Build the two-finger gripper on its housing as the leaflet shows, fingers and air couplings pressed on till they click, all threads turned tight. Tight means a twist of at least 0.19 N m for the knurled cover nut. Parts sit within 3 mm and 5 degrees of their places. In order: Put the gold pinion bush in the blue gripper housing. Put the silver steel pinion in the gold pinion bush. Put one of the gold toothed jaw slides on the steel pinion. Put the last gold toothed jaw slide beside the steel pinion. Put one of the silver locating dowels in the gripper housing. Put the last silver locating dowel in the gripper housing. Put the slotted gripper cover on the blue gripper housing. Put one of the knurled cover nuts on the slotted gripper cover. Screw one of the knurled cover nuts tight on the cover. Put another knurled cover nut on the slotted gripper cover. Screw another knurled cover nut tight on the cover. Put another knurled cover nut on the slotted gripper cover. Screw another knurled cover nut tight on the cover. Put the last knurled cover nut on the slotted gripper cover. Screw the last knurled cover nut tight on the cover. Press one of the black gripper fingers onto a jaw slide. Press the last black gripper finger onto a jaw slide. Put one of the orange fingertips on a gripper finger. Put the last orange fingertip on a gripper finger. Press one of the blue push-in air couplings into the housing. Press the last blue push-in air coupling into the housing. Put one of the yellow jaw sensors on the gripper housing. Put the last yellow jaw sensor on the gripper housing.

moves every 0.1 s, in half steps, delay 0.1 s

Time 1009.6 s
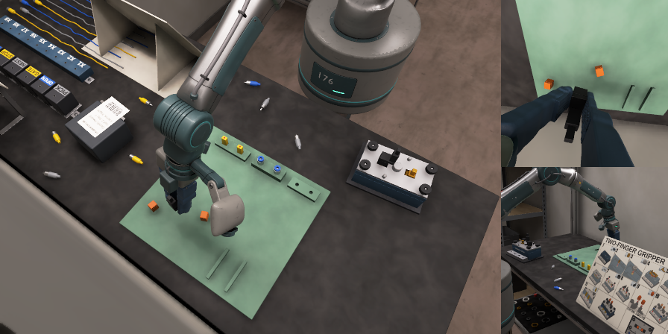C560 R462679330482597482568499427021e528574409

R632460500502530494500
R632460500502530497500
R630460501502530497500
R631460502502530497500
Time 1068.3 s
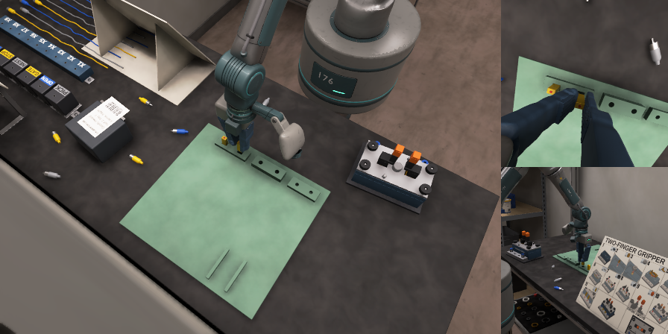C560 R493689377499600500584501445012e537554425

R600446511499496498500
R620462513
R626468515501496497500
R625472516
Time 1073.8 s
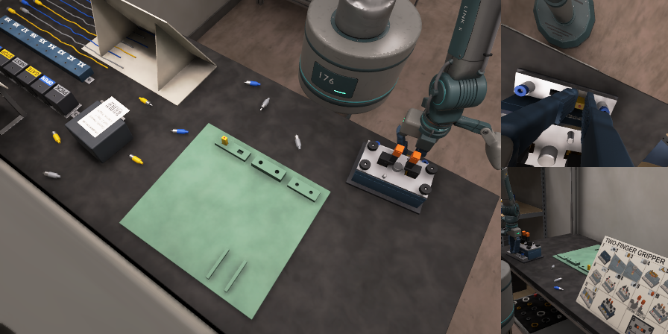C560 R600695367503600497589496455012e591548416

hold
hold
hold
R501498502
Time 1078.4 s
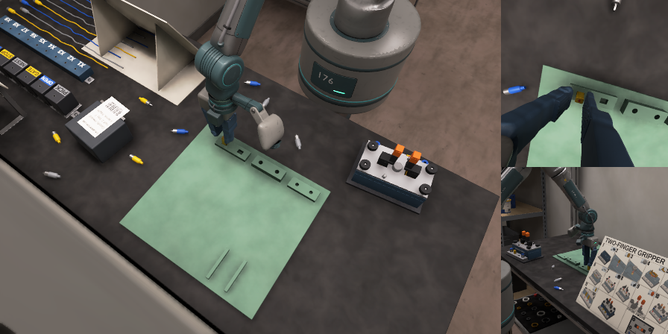C560 R482692384499600499583500444021e530556428

R501514502
R499508503
R499502503
hold
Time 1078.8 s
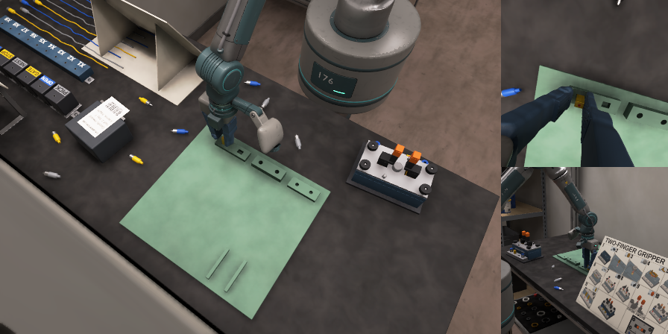C560 R482695384499600499583500444021e528558427

R501498502
R501498502500500500487
hold
hold
hold
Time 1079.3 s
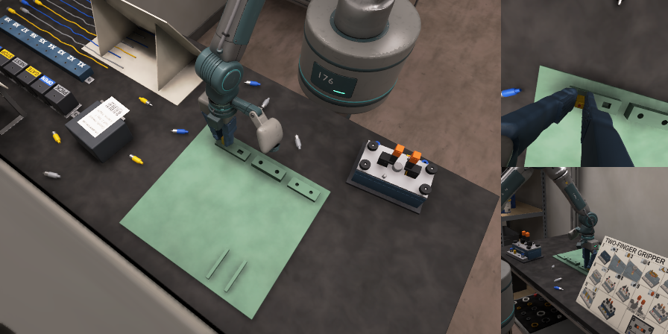C560 R482695385499600499583500444013e528558427

hold
hold
R501480502
R503460501
R516438501
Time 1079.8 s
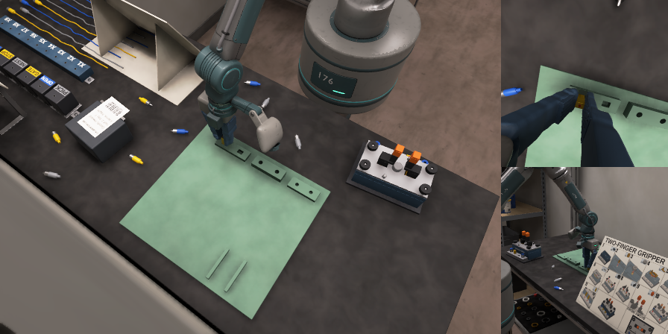C560 R482693384499600499583500444012e528558427

R534428503500498500500
R571432507
R603446510501496497500
R622460512
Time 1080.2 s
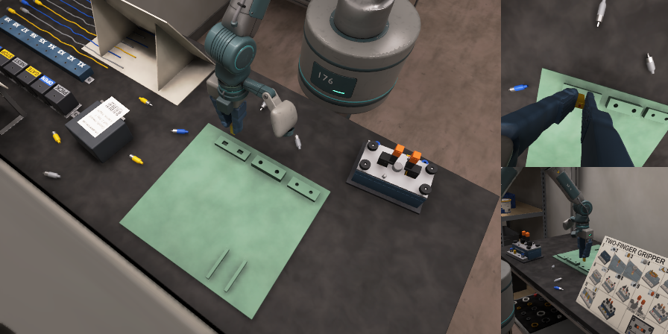C560 R491680385499600499583500445012e537549432

R625468511501496497500
R627472512499496498500
R627472513499496498500
R628472511500496496500
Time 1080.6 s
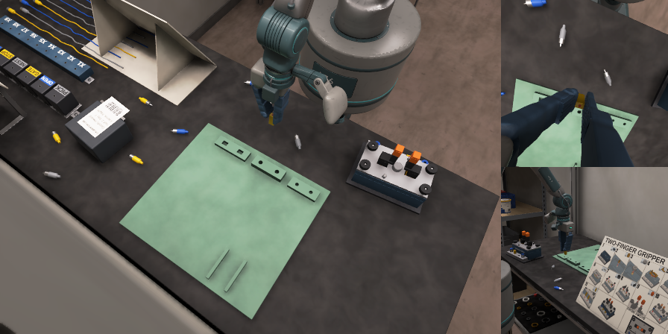C560 R516674387499600499585500447012e553540439

R627474508500496496500
R629480503500496496500
R629484501500496496500
R628490495500496496500
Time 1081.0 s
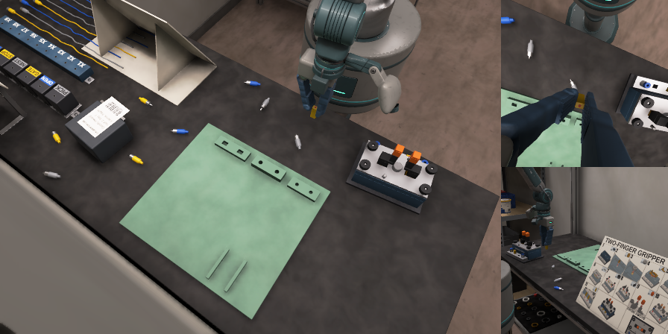C560 R542670388500600498586499449012e566534446

R628496489500496496500
R626508477498496497500
R621520465498496497500
R614534454500496496500
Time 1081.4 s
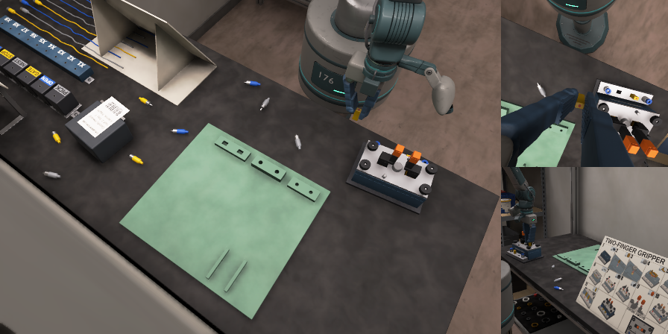C560 R567670385500600498587499452012e575533448

R604546449500496496500
R588556452498496496500
R568562461
R541558478
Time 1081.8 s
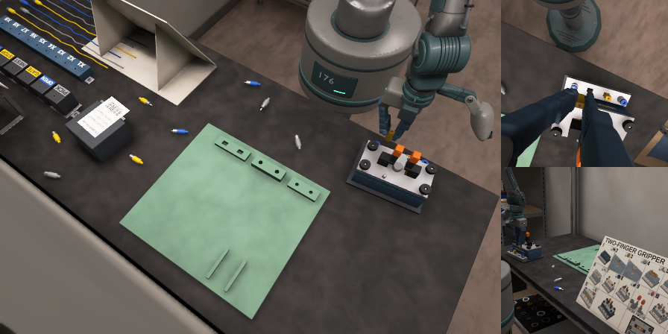C560 R587680375501600498589498454012e582538434

R516550492498500496500
R503530501
hold
hold
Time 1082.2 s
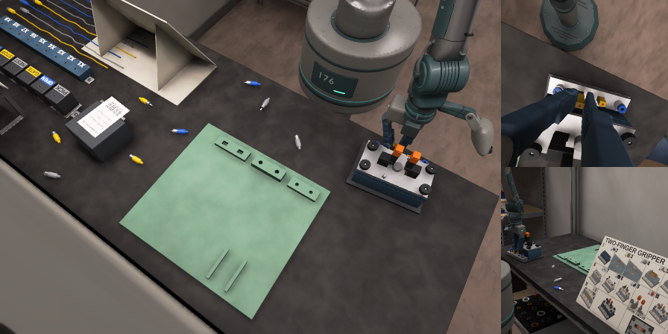C560 R591689372503600497589496454012e585543424

hold
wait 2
R496498502
hold
hold
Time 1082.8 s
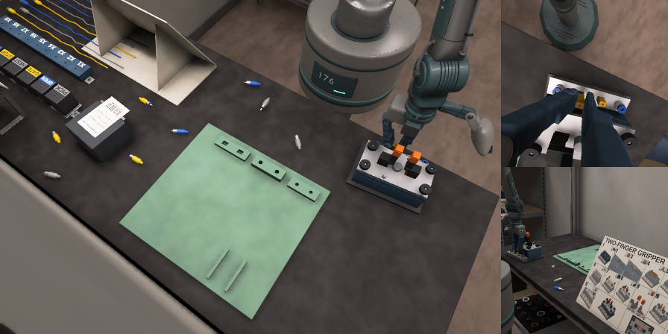C560 R591689372503600497589496454012e585543423

hold
R500500504
R500504504499500503500
R500508504
R500508504
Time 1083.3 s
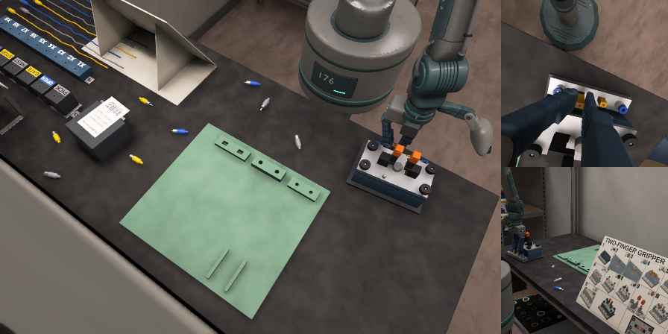C560 R590690373502600497589497454012e585543423

R499508503
R499508503
R499508503
R499506503
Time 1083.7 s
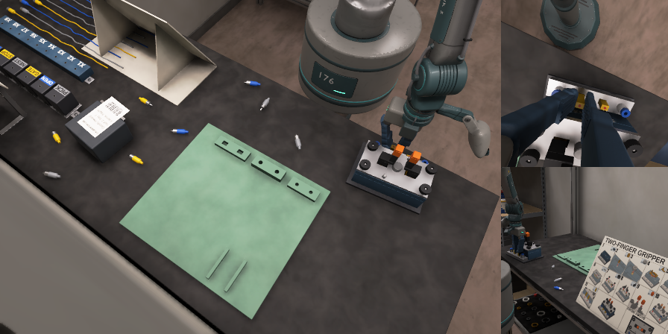C560 R590692373502600497589497454012e586545421

R499506503
R499508503
R499508503
R499508503
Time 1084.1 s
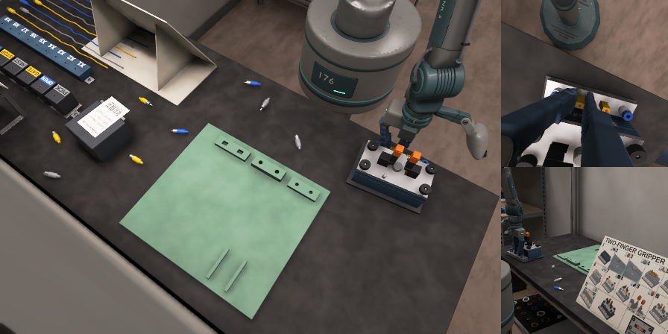C560 R590694373502600497589497454012e586546420

R499504503
R499502503
R499498503
hold
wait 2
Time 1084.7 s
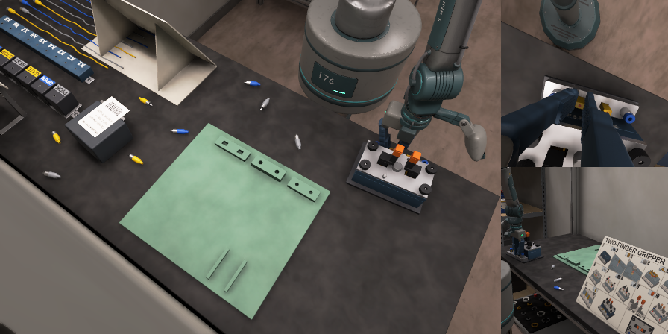C560 R590695373502600497589497454012e586546419

hold
hold
R499498503500500500510
R499498503500500500505
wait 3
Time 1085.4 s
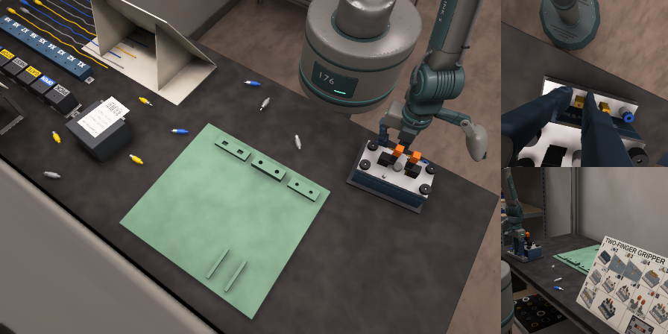C560 R591695373502600497589497454018e586546419

R501496502
R501488502
R501468502
R501442502498500501532
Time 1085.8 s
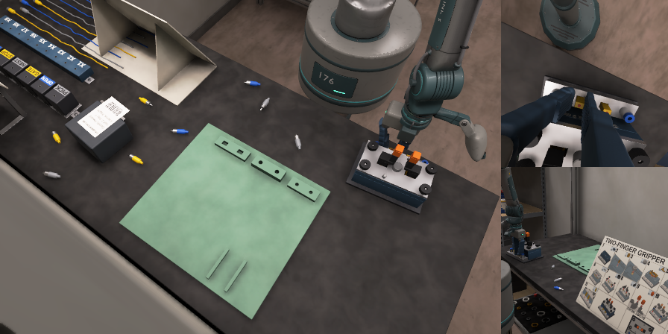C560 R590694373502600497589497454018e586546419

R501414502
R501396502
R499390503
R499396503
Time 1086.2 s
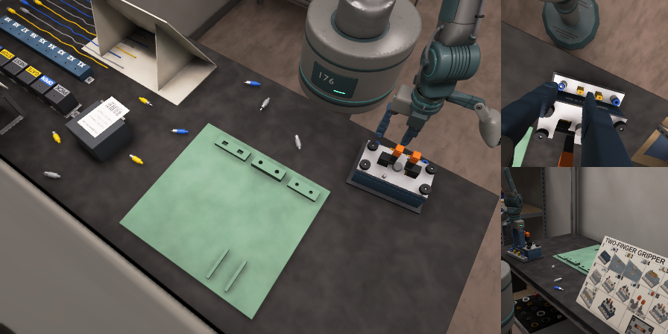C560 R591679373501600496589497454050e585539432

R500416500
R500440500
R501470502
R499488503
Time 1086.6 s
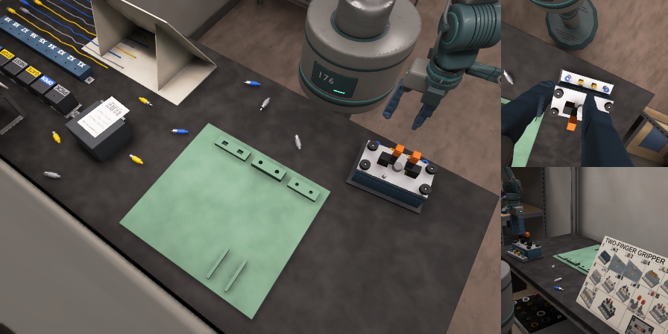C560 R591662373501600496589497454050e583534445

hold
hold
hold
hold
